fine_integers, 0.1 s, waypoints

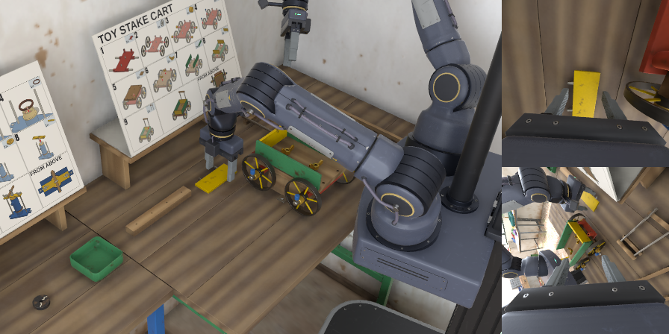R 506 -218 1052, -26 64 -72, 42 -60 -68, 62. L 567 41 823, 0 0 -100, -98 21 0, 64. Base. Camera -66 1248 1967, 32 -70 -64, -89 -45 6
50604,-21829,105207,-22885,-6493,1082,6186,56726,4095,82295,19793,-24395,29,6393,0,0,0

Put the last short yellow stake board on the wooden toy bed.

50580,-21774,105176,-22936,-6685,1074,6186,56680,4169,81417,19599,-24515,88,6393,0,-6,-3
